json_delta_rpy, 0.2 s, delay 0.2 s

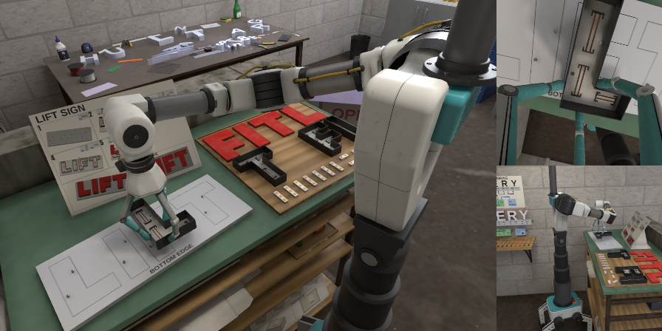R 443 233 936, -1 0 -100, -42 -91 1, 53, tips 0 -32 198, 30 17 199, -28 17 198. Base. Camera -89 502 1549, 53 -60 -60, -76 -64 -3

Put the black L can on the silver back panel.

{"arm": {"position": {"x": 3.0, "y": 23.2, "z": 0.8}, "rotation": {"roll": 0.1, "pitch": 0.1, "yaw": 0.0}, "grip": 0.22}}
